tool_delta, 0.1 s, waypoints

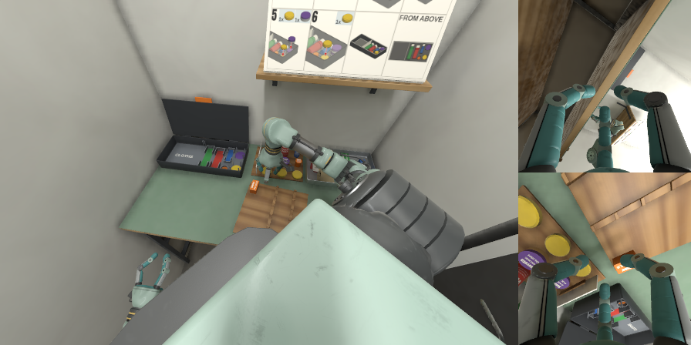R 38 611 468, -8 100 3, -95 -7 -32, 54, tips 0 -35 147, 30 17 147, -30 18 147. L -361 727 158, 12 0 99, -87 -49 10, 33, tips 0 25 147, 21 -12 147, -22 -12 147. Base. Head -42 52. Camera 1504, 0 79 61, 100 0 0

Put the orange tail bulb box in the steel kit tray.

R511543502503503502501t500500500i500500500m500500500 L499500500500500500501t500500500i500500500m500500500 B500500500 E503500
